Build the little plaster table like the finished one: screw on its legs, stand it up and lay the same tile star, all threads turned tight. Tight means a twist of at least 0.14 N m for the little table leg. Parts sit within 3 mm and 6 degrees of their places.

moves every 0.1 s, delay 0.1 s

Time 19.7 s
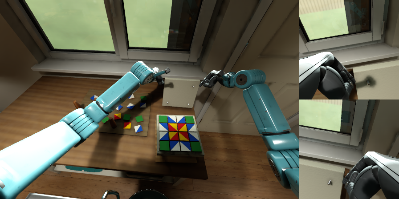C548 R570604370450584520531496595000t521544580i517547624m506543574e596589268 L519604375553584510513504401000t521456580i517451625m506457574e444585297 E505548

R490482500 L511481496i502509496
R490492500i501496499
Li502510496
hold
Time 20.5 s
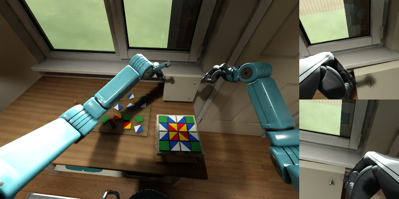C548 R570598370450584520532496595000t521544580i516552626m506543574e597587270 L519598375553584510513504401000t521456580i518455624m506457574e444582299 E505548

Ri502489496 Li501506498 B500504502
Ri502489496 B500505502
Li501505498 B501507502
Li501505498 B501508502
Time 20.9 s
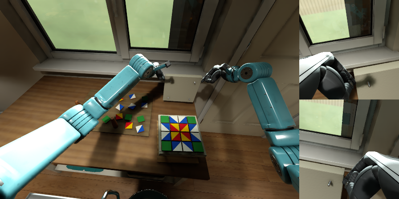C548 R570598370450584520531496595000t521544580i518546624m506543574e597587270 L519598375553584510513504401000t521456580i518454624m506457574e444582299 E505548

Li501504498 B501508503
B501509503
B501510503
B501510503
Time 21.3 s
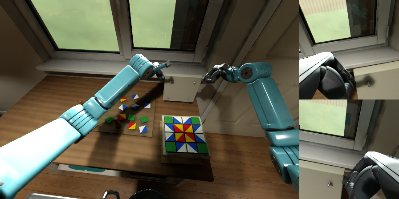C548 R570598370449584520531496595000t521543580i518546624m506543574e597587270 L519598375553584510513504401000t521456580i518454624m506457574e445582299 E505548

Li500504499 B501510504
B501510504
Ri501495498 Li500503499 B501510503
B501509503
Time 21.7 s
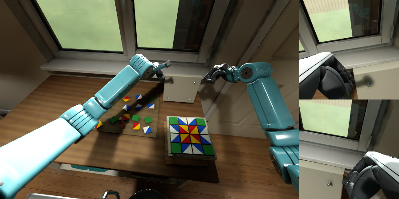C548 R570598370449584520531496595000t521543580i518545624m506543574e598587270 L519598375553584510513504401000t521456580i517450625m506457574e445582299 E505548

Li501508497 B501508503
B501507502
Ri501496498 Li502510496 B501506502
Ri500499499 Li502509497 B501505502
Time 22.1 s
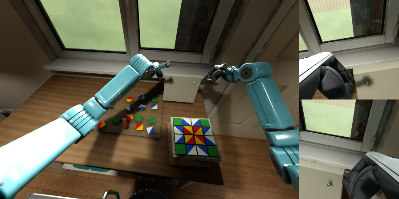C548 R570598370449584520531496595000t521543580i518545623m506543574e597587270 L519598375553584510513504401000t521456580i517448626m506457574e445582299 E505548

B500504501
Ri500501500
Li502512496
Ri500498499 Li502513495 B500501501
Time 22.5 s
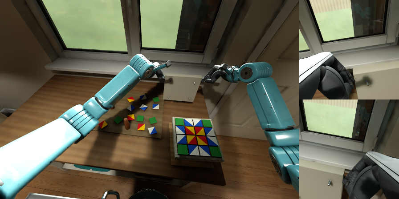C548 R570598370449584520531496595000t521543581i518546624m506543574e597587270 L519598375553584510513504401000t521456580i516448626m506457574e444582299 E505548

Ri500499499 Li502513495 B501503501
Li502512495 B501504501
Ri500500499 B501505502
Li502511495 B500507502
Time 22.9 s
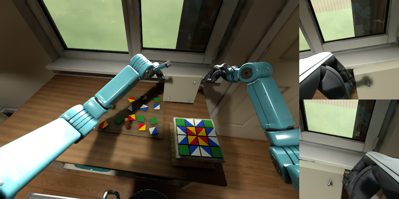C548 R570598370449584520531496595000t521543580i517546624m506543574e597587270 L519598375553584510513504401000t521456580i517453624m506457574e445582299 E505548

Ri500501500 Li502511495 B500508502
Ri500502500 Li502511495 B501509503
Ri500502500 B501509504
Ri500502500 B501510503
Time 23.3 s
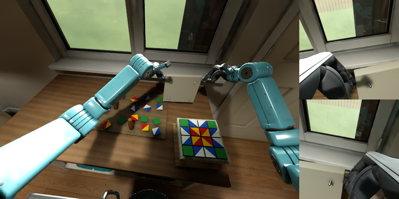C548 R570598370450584520531496595000t521544580i517550625m506543574e598587270 L519598375553584510513504401000t521456580i519457623m506457574e445582299 E505548

Li500503499 B501510503
B501510503
Ri501497499 B501510503
Li499500500 B501509503
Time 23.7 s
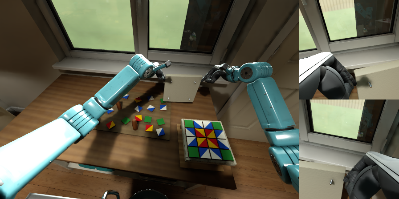C548 R570598370449584520532496595000t521544580i516553626m506543574e598587270 L519598375553584510513504401000t521456580i518457623m506457574e445582299 E505548

Ri501496498 B501509503
Li500503499 B501508503
Ri501496498 Li500503499 B501507502
B501505502
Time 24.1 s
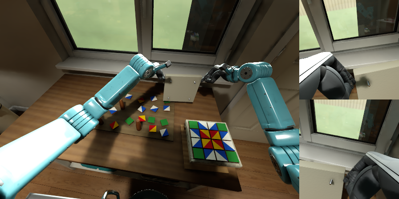C548 R570598370450584520532496595000t521544580i517552626m506543574e597587270 L519598375553584510513504401000t521456580i517453624m506457574e445582299 E505548

Ri501496498 B501504501
hold
Ri501497499 B500501501
hold
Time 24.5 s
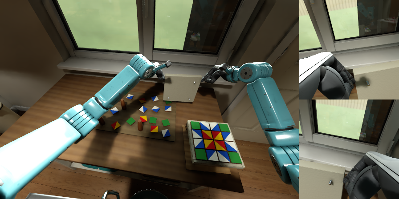C548 R570598370449584520531496595000t521544580i517550625m506543574e597587270 L519598375553584510513504401000t521456580i517451625m506457574e444582299 E505548

Li501507498 B500502501
Ri501499499 B500504501
B500506501
Li501509497 B501507502
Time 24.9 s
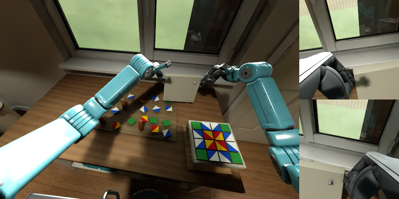C548 R570598370449584520531496595000t521544580i517550625m506543574e597587270 L519598375553584510513504401000t521456580i517450625m506457574e444582299 E505548

B501507503
Ri500500499 Li501510496 B501508503
B501509503
B501510503
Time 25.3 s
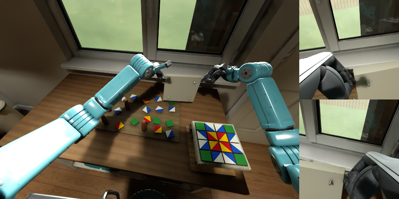C548 R570598370449584520531496595000t521544580i517550625m506543574e597587270 L519598375553584510513504401000t521456580i517454624m506457574e445582299 E505548

Li501507497 B501510503
Li500504498 B501510503
B501510504
Li500503499 B501510503
